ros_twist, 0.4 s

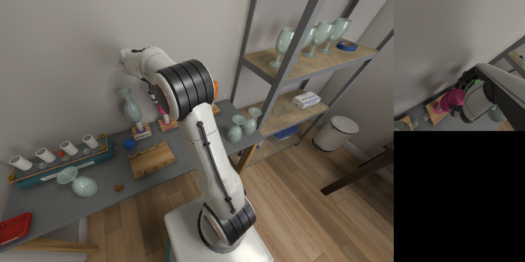R 734 -1 226, 0 2 -100, 49 -87 -2, 50, tips 22 30 177, 34 101 178, 9 102 177, -15 61 79, -31 59 72. Base. Camera 10 123 763, 58 -28 -76, -44 -90 0

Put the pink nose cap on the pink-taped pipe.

twist: {linear: {x: 0.003, y: 0.000, z: 0.045}, angular: {x: 0.00, y: 0.00, z: 0.00}}
gripper: {position: 0.036}
thumb: {thumb_x: 0.000, thumb_y: 0.000, thumb_z: 0.000}
index: {index_x: 0.000, index_y: 0.000, index_z: 0.000}
middle: {middle_x: 0.000, middle_y: 0.000, middle_z: 0.000}
ring: {ring_x: 0.000, ring_y: 0.000, ring_z: 0.000}
little: {little_x: 0.000, little_y: 0.000, little_z: 0.000}
cmd_vel: {linear: {x: 0.000, y: 0.000}, angular: {z: 0.000}}
